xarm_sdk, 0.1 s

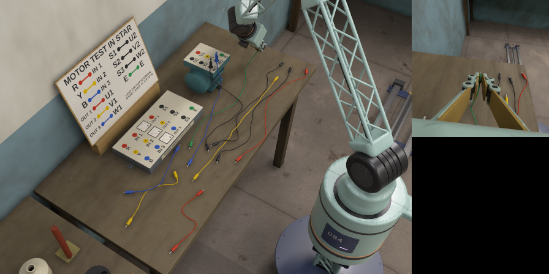R -430 -671 910, -59 1 -81, 1 100 0, 9. Base. Camera 1029 17 2281, -51 -35 -78, -55 83 -1
arm.set_servo_cartesian([-430.2, -671.2, 909.8, 179.9, -35.8, 179.7])
arm.set_gripper_position(43)
base.move(0.0, 0.0, 0.0)

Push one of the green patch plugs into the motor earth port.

arm.set_servo_cartesian([-410.4, -681.3, 937.4, 179.5, -27.3, 181.4])
arm.set_gripper_position(0)
